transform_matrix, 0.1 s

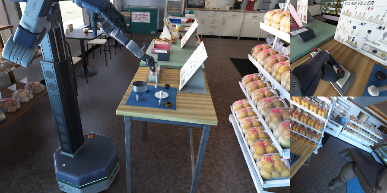R 492 -359 1322, 17 21 -96, 98 8 19, 96, tips 15 -12 123, 21 106 124, 4 106 125, -13 107 122, -28 104 102. L 437 379 911, 48 -23 -84, -35 -93 5, 5, tips 15 -30 126, 16 -54 126, 6 -45 64, -10 -42 58, -22 -42 52. Base. Camera 849 -998 1460, -28 83 -48, 94 34 2
right matrix: -0.112 0.979 0.168 0.492 0.974 0.075 0.212 -0.359 0.195 0.188 -0.963 1.322; gripper: 0.096; thumb: 0.015 -0.012 0.123; index: 0.021 0.106 0.124; middle: 0.004 0.106 0.125; ring: -0.013 0.107 0.122; little: -0.028 0.104 0.102
left matrix: 0.800 -0.353 0.485 0.437 -0.273 -0.934 -0.230 0.379 0.534 0.052 -0.844 0.911; gripper: 0.005; thumb: 0.015 -0.030 0.126; index: 0.016 -0.054 0.126; middle: 0.006 -0.045 0.064; ring: -0.010 -0.042 0.058; little: -0.022 -0.042 0.052
base: 0.000 0.000 0.000

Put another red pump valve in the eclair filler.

right matrix: -0.112 0.980 0.167 0.492 0.974 0.075 0.212 -0.359 0.195 0.186 -0.963 1.322
left gripper: 0.006; thumb: 0.015 -0.028 0.125; index: 0.015 -0.058 0.126; middle: 0.006 -0.044 0.065; ring: -0.011 -0.041 0.057
